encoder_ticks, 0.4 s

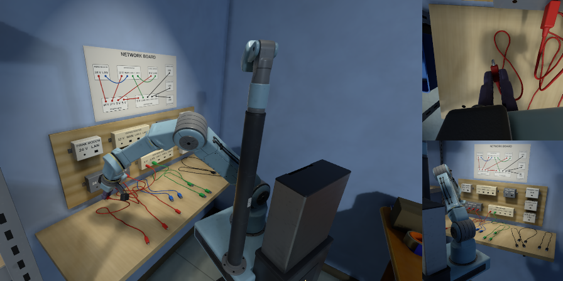R joints -87 41 -39 95 23 36 -13, 377 525 974, 32 27 -91, 63 -78 -2, 11. Torso joints 505. Base. Camera -395 556 1496, 76 -54 -36, -56 -83 6
1063,2509,1608,3126,2313,2454,1905,11,505,0,0,2048

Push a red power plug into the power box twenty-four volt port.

1062,2622,1505,2983,2287,2581,2074,0,505,0,0,2048
